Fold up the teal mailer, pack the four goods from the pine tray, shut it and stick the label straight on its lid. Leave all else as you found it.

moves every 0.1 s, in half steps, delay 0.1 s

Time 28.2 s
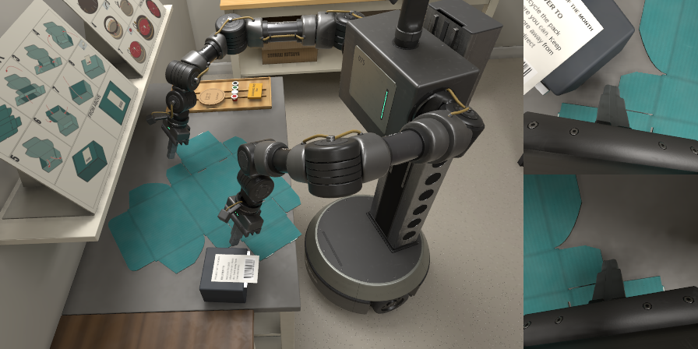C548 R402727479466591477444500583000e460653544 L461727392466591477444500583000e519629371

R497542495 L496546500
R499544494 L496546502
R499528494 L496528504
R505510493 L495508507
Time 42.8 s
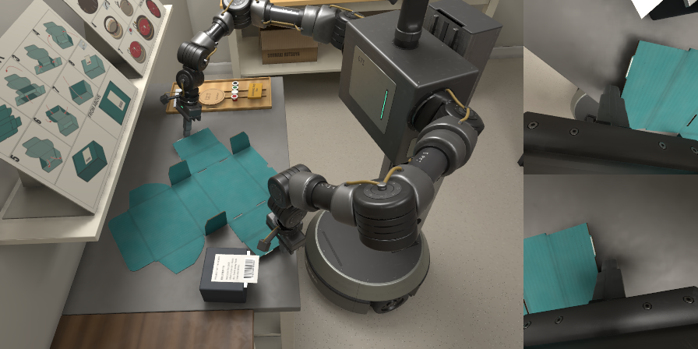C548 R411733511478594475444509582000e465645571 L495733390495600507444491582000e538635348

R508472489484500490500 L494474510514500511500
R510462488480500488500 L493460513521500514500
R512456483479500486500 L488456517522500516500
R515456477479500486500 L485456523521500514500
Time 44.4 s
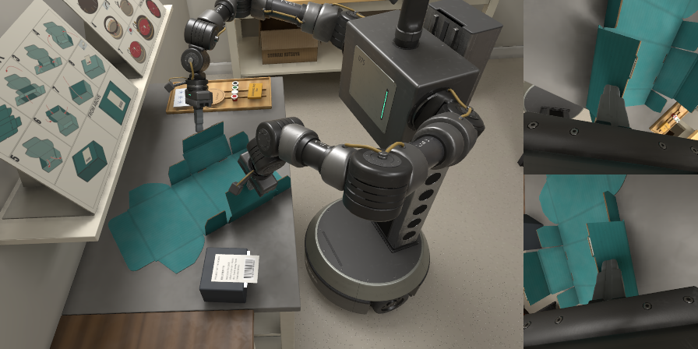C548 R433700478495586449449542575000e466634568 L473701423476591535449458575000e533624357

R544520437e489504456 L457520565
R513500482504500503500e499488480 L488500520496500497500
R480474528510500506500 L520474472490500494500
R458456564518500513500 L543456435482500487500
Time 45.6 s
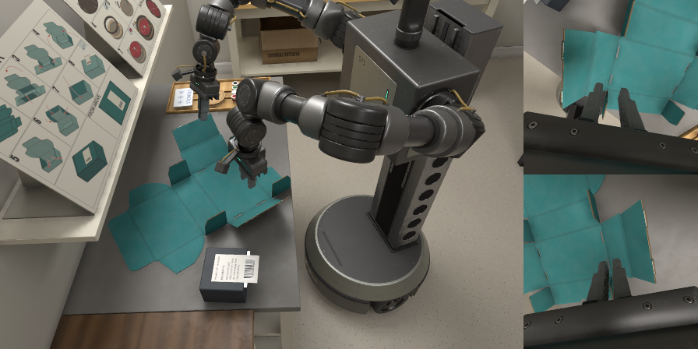C548 R436693488481595474445511582012e469620563 L472694420494599509444489582032e525610377

R571516516510498497506e506488504 L444518540494500496531
R571518516508498498500 L446526539494500496500
R565524518505500502500 L447536536494500496525
R556534518502500508500 L448550531496500496500
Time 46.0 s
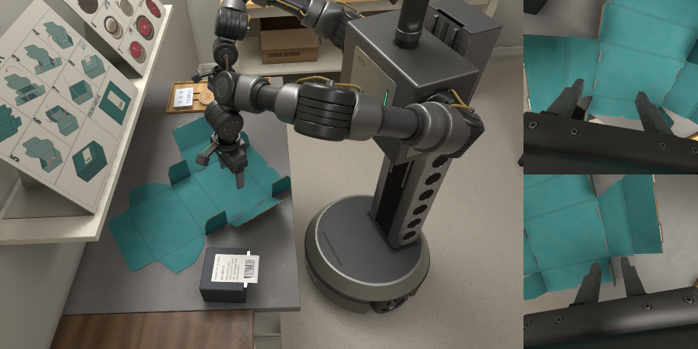C548 R452698492482596481444506583030e470619565 L459699429498600505444495583084e513616398

R550544519497500515497 L449566524497500495519
R547550517494500519500 L455580518497500495500
R545550518492500520500 L463590515497500495500
R542550517492500520500 L476606510
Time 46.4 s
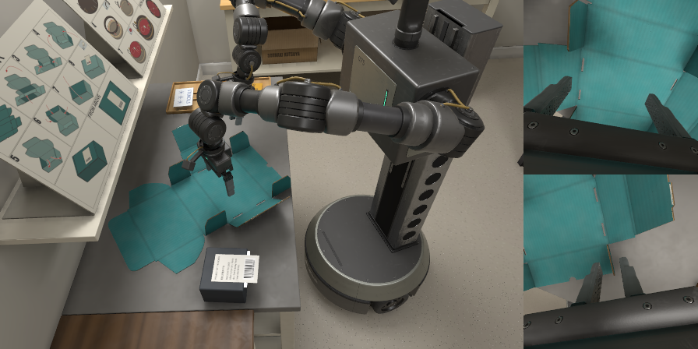C548 R461705495473594479444502583027e469622566 L451710434502600503444499583110e507625409

R542546517493500517500 L488612506
R529530508495500512500 L496578500
L499534498
hold
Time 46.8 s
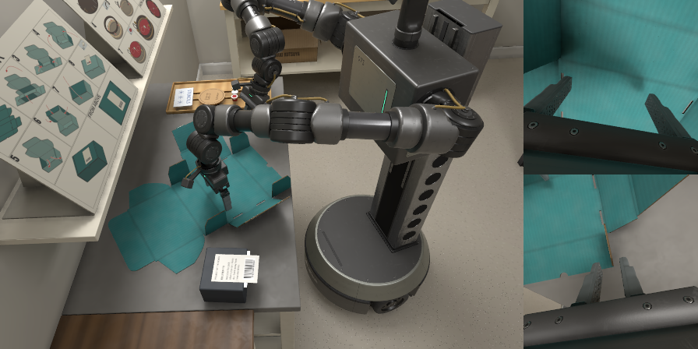C548 R468714498463589474444500583027e466627563 L447729435503600502444500583110e503640415

L503498501
hold
hold
hold
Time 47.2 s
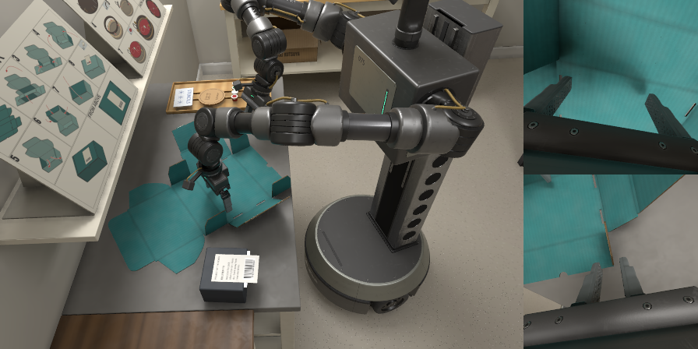C548 R468714498462589474444500583027e466627563 L447730435503600502444500583110e503640415

hold
R501498502
hold
R500498500
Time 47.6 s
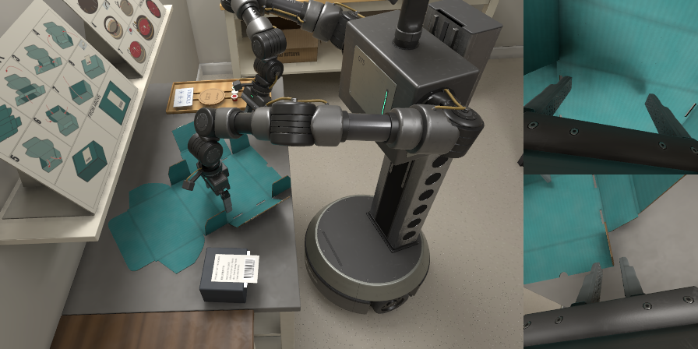C548 R468714498462589474444500583027e466627563 L447730435503600502444500583110e503640415

hold
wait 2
R493528490500500500497e492518484 L501518497
R485552479 L503536496
R480560479 L502544495
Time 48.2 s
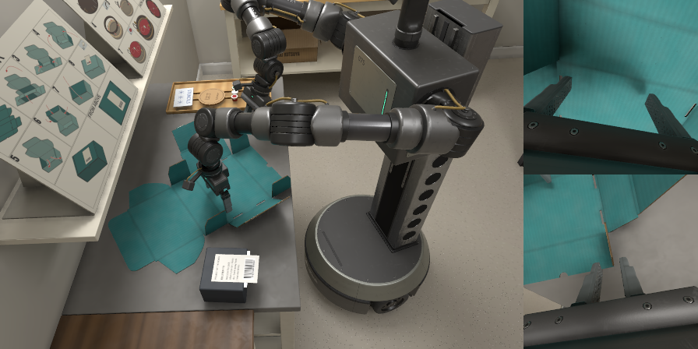C548 R468715498462589474444500583027e466628562 L447730435503600502444500583110e503641415

R480546483500500500493 L501536497
R490526494 L502524499
R494512496500500500493
R496504497
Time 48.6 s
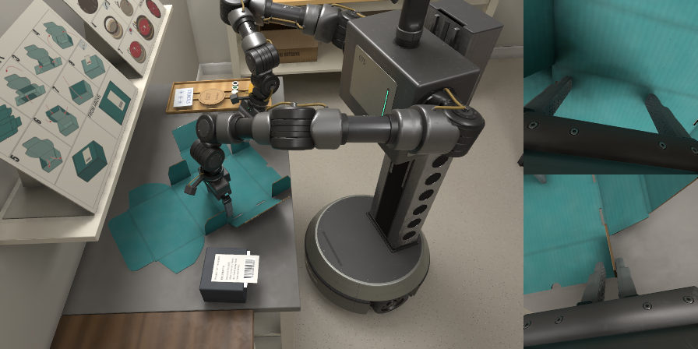C548 R465724495462589475444500583017e463636559 L448735434502600501444500583110e503644414

R496502497500500500497
hold
R497500499500500500497
hold
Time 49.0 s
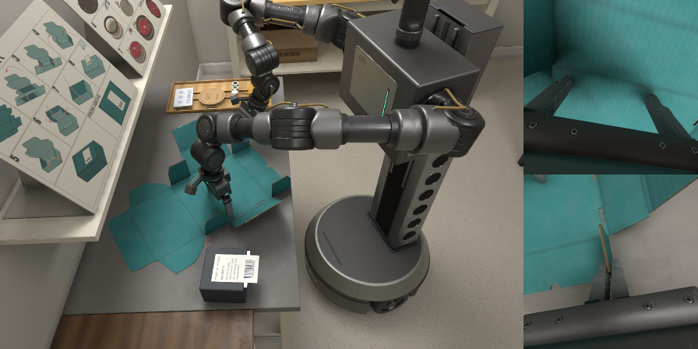C548 R465725495462589475444500583005e463637559 L448735434502600501444500583110e503644414

R496500497503500496500
R489492492514500479500
R480484488527500460500
R468480480540502442504
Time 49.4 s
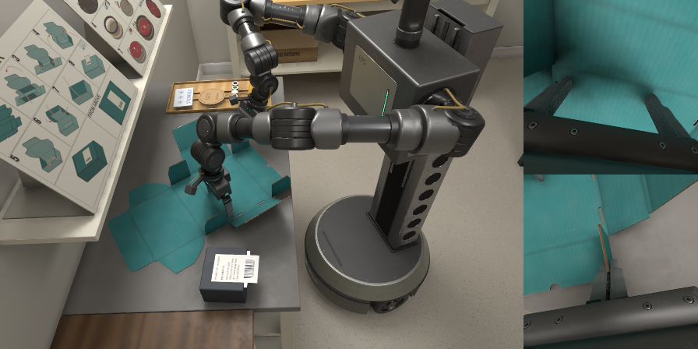C548 R465724494466591478444499583002e463635559 L448735434502600501444500583110e503644414

R462480474544502433500e504450397
R459484472546502432500e512444355
R458492470540502437517e521462325
R467498474527502460500e520488362
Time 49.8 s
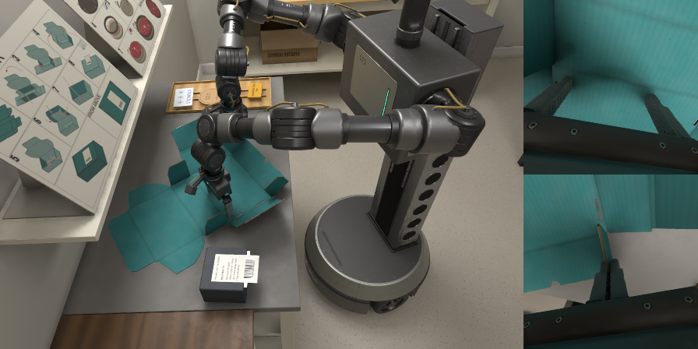C548 R459719490514598510444499583009e466625532 L448735434501600501444500583109e503644414

R482496487512502483500e512496431
R493496499503500496500
R496500502498500501508
R511490508491500513500
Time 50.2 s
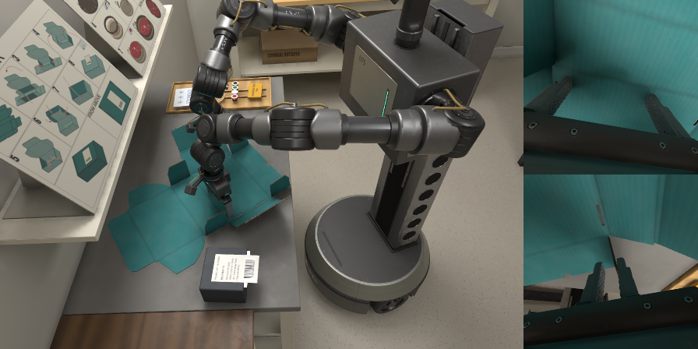C548 R456718488527595518444500583020e467624523 L448735434502600501444500583109e503644414

R531474520480500532500e496468621
R544458529471502544506e502466654
R557472525469528545500e504488637
R564500512471562540500e503504586
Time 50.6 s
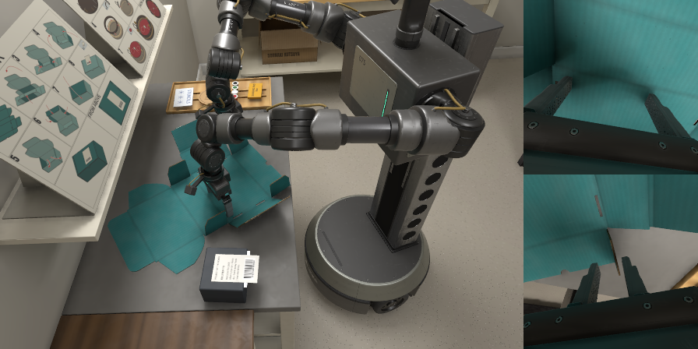C548 R461714492509599507444499583034e467619541 L448735434502600501444500583109e503644414

R569526494472588530504
R562544473471598519500
R553556455470602511500
R540562442466606504500e486538402
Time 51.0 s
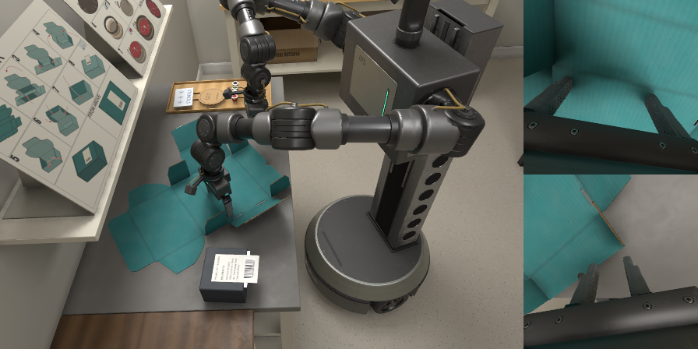C548 R474716492485598490491509599038e466622550 L448735434501600501444500583109e503644414

R527560437463610498500
R512556440462610495500
R503550449463600494503
R492532462476564497500
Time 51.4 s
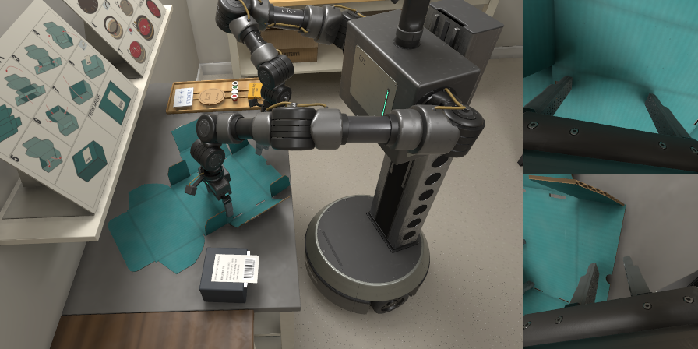C548 R481728480473595482559531575038e464630531 L448735434502600501444500583109e503644414

R484512472488526499500
R477486480494506505500
R474466484495500507500
R470450481
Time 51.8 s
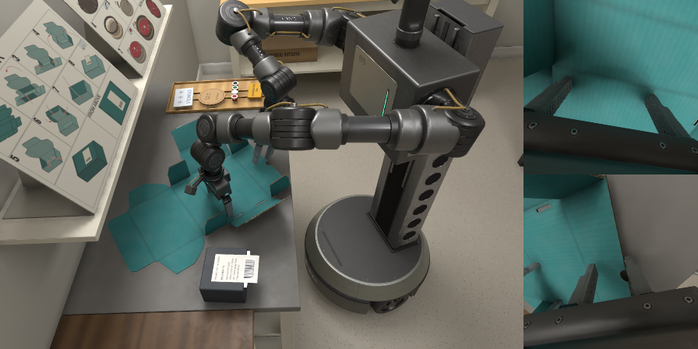C548 R479731475468592479577538551042e464634524 L448735434502600501443500582109e503644414

R467448479e510452520
R462456474501500497500
R459468472505500493494 L503524501
R456484471512500483500
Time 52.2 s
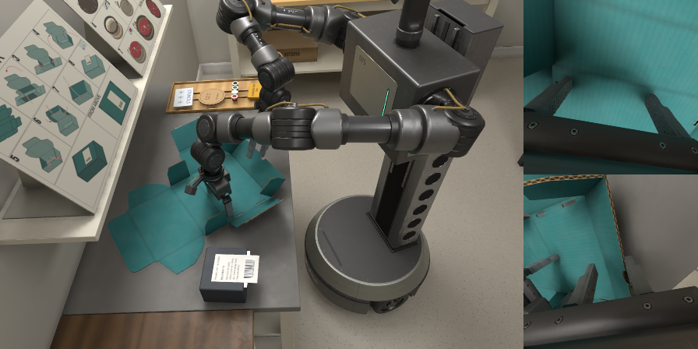C548 R474722472467592478576539551042e466626527 L447735434501600501443500582109e503644414

R457498472517500476493
R464510478519500470500
R473524482520500469493
R487542491520500469500
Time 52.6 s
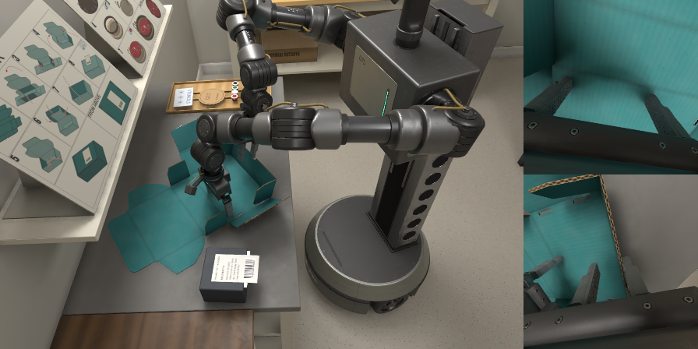C548 R468720467481597488581523554035e466626527 L447735434501600501443500582109e503644414

R496558497518500473493
R502562504511500481500
R504552504504500491493
R503536505e497516495
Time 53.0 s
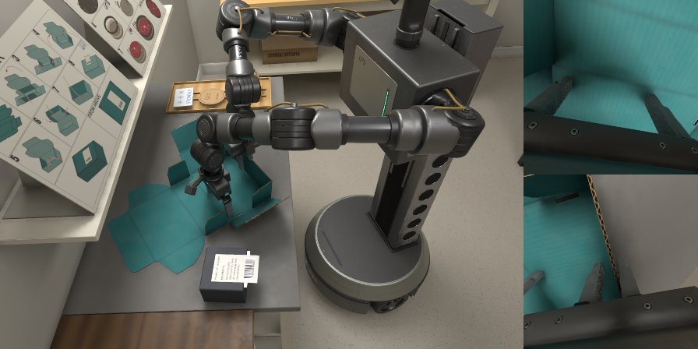C548 R467729466498600499583502556022e465634522 L447735434502600501443500582109e503644414

R501520502502500499494e500504496
hold
R497510499502500499497
R497518499
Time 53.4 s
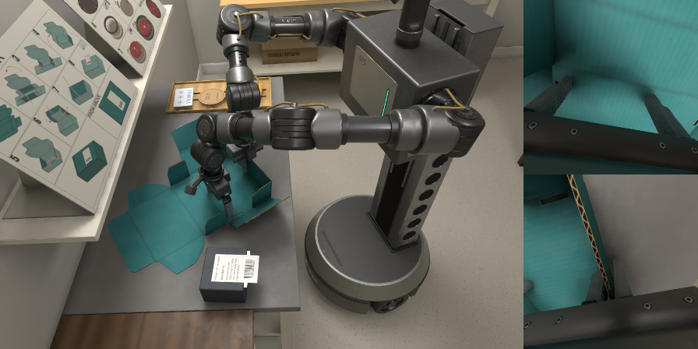C548 R468733467499600500583501556010e464636521 L447735434501600501443500582109e503644414

R501526502501500497497 L502512499503502496500
R501524502 L501466493507502496500
L501418484513500498500
L497386477513494500500
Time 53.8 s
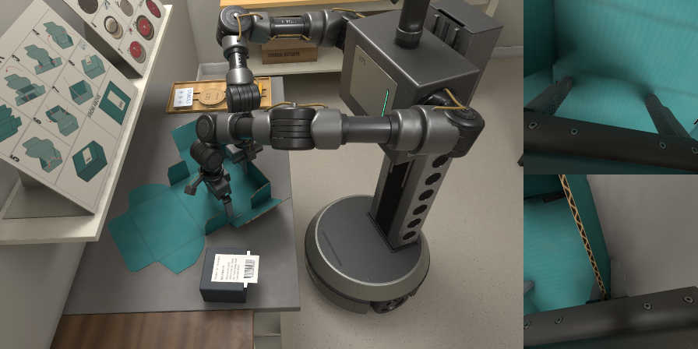C548 R467734467498600499583502556003e464637521 L448733434503600502444500583110e503643414

L497396477511482499500
R504522503503500496504 L497430472501460497500
L497462468495440498500
L499482462490430498500
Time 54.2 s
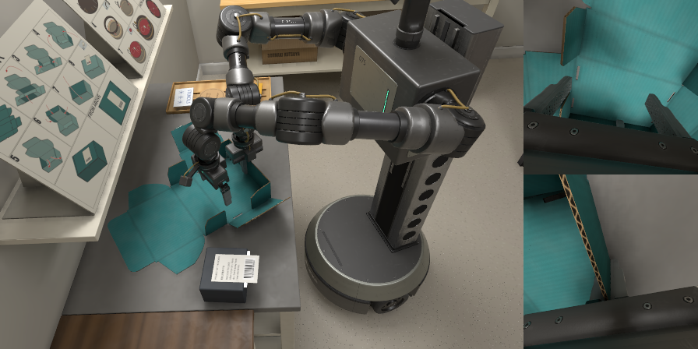C548 R467734467498600499583502556003e464637521 L448713429502600509433495574110e506631406

L498484461490428498500e504492489
L499486462490426498500e504484496
L500488464490426498497e506484495
L506498468495426498500e507490483
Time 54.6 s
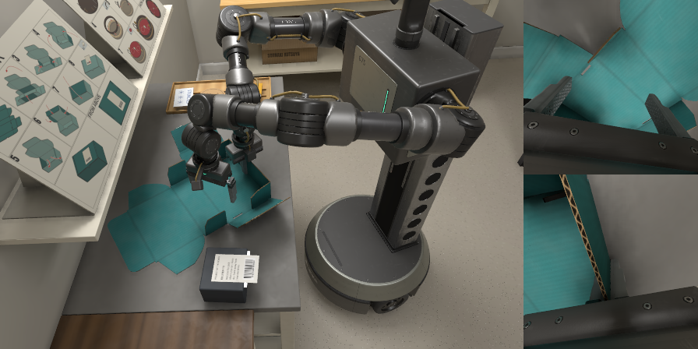C548 R467734466498600499582502556003e464637521 L448709422500600502406499535110e507629403

L510506470499428498500e508496471
L511510470500428500500e506498468
L511510472500428500500e508500467
L511510472500426500500e508504467
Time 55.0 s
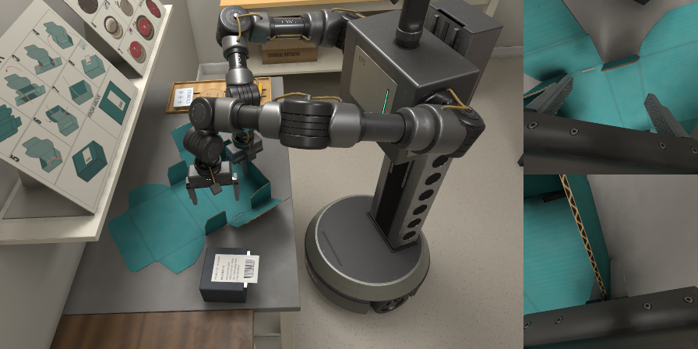C548 R467734466498600499583502556003e464637521 L450709416500600500401500485107e508627399

L510510475502432499500e508500471
L507506483502458499500e503496485
hold
L497502499500498500500
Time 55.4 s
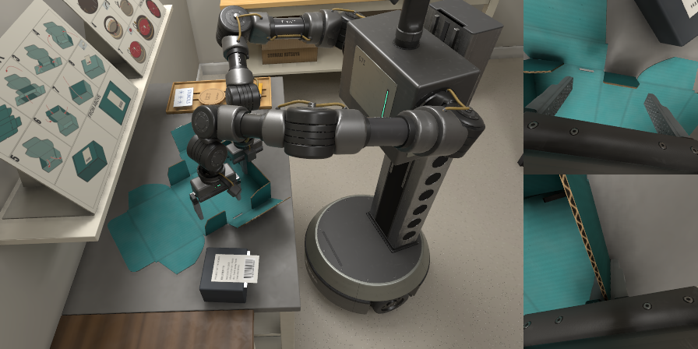C548 R467734466498600499583502556003e464637521 L452711411500600500416500445107e510627393

hold
R504522503503502496490
L493522499499498498500
L481550498
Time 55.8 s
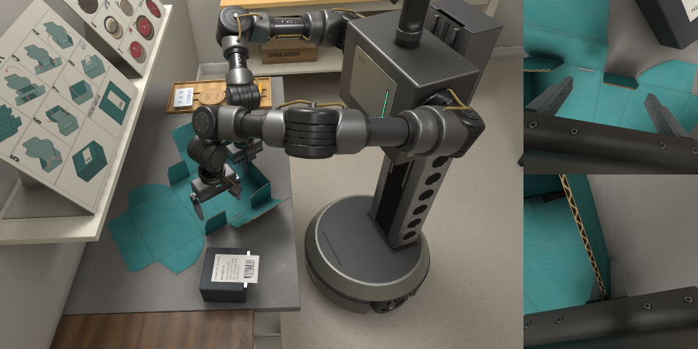C548 R467734466498600499583502556003e464637521 L452711411500600500417500444107e510627393

L479574499500498500500
L488576499
L501558502
L509530504
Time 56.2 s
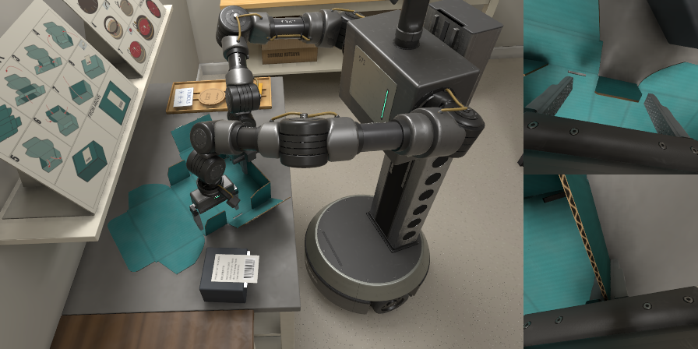C548 R467734466498600499583502556003e464637521 L450724411500600500418500443107e507635395

L513500512
L519480515500500500496
L525470519
L530466523501500497490
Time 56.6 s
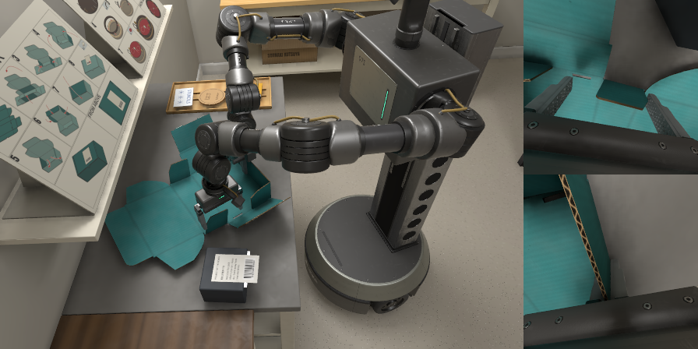C548 R467734466498600499583502556003e464637521 L453723413499600499418499443108e508636392

L536472527
R501522502 L540478529503500496490
L541486528
L541494528502500495491e508486489
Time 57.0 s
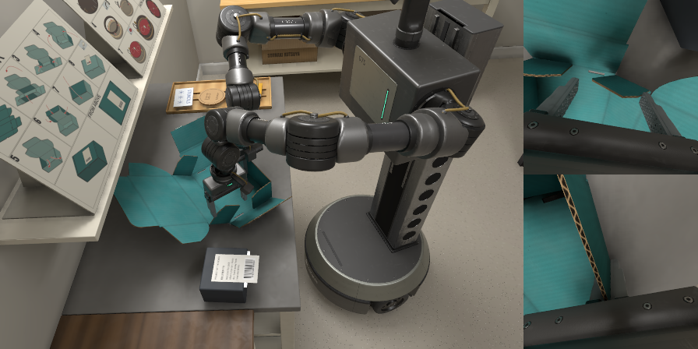C548 R468734467499600499582501557003e464637521 L459716417497600499418497443091e511630389

L540502531e505490493
L540510531504502494489e504492496
L539516528e504496494
L537520524504500494494
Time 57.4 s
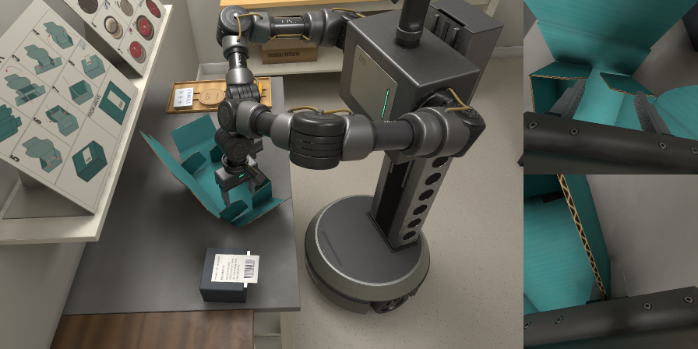C548 R468734467499600499582502557003e464637521 L467715423498600499418498443072e513626386

L527522518
L518522513503500496497
L511522508
R501522502501504497513 L510526506
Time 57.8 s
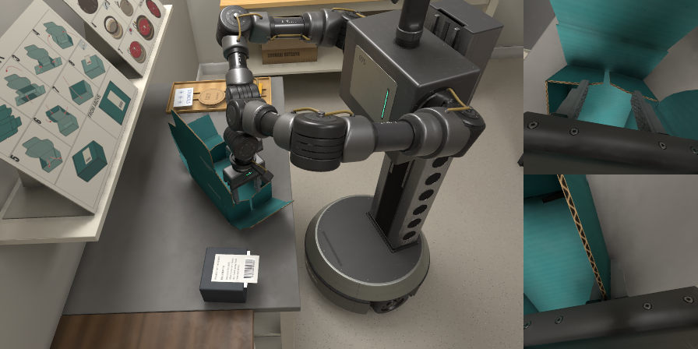C548 R468734467499600499582502557003e464637521 L471717426498600499418498443063e513627386

R497514504501502497500 L510526506
R490502507501500497525
R482492505 L506528504
R486482503502500499511
